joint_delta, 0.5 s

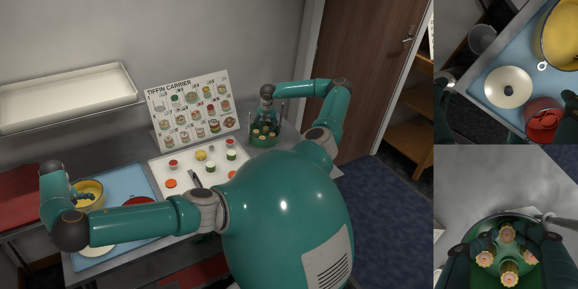R joints 93 89 -79 105 -97 75 5, 506 -404 842, 12 -16 -98, -81 -59 0, 23, tips 0 -20 145, 12 20 146, -12 21 147. L joints 96 109 -83 96 -74 78 -50, 430 530 909, 1 -1 -100, 54 -84 1, 126, tips 0 95 131, 12 -95 133, -12 -95 134. Torso joints 410. Base. Camera -433 525 1844, 63 -43 -65, -57 -82 -1

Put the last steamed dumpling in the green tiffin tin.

R497500500500499496501509t500495500i500505500m500505500 Li500500500m500500500 B500500500
